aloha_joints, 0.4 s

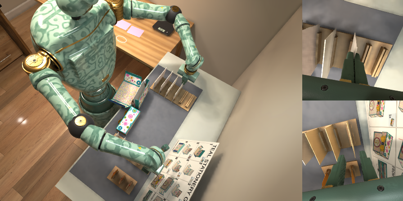R joints 94 21 -99 39 -114 101 76, 638 -269 960, -3 1 -100, 100 0 -3, 28. L joints 92 40 -97 81 119 -97 -19, 544 258 935, -4 0 -100, 100 1 -4, 0. Torso joints 342. Base. Camera 667 -402 1875, -20 41 -89, 83 55 7
[1.605, 0.699, -1.692, 1.405, 2.078, -1.701, -0.337, 0.00, 1.646, 0.369, -1.726, 0.677, -1.992, 1.762, 1.323, 0.26, 0.342, 0.000, 0.000, 0.000]

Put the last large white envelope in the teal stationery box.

[1.682, 0.708, -1.686, 1.420, 2.166, -1.789, -0.298, 0.00, 1.646, 0.369, -1.726, 0.677, -1.993, 1.762, 1.323, 0.26, 0.342, 0.000, 0.000, 0.000]
